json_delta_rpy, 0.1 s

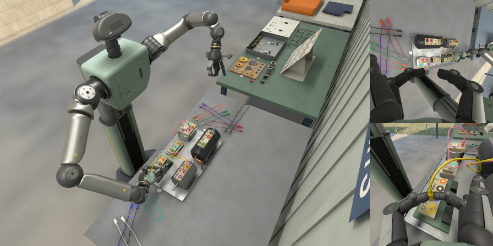R 333 -177 80, -38 85 -36, 91 42 4, 5, tips 0 -13 128, 23 87 141, 0 9 130, -23 78 145. L 424 329 414, 23 -52 -83, -7 -85 52, 22, tips 0 21 129, 23 -103 129, 0 -19 130, -23 -100 132. Base. Camera 905 -640 1247, -38 54 -75, 84 55 -4

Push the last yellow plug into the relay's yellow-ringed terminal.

{"right": {"position": {"x": 1.0, "y": -2.8, "z": -1.6}, "rotation": {"roll": -0.3, "pitch": -0.2, "yaw": 0.0}, "grip": 0.00}, "left": {"grip": 0.18}}
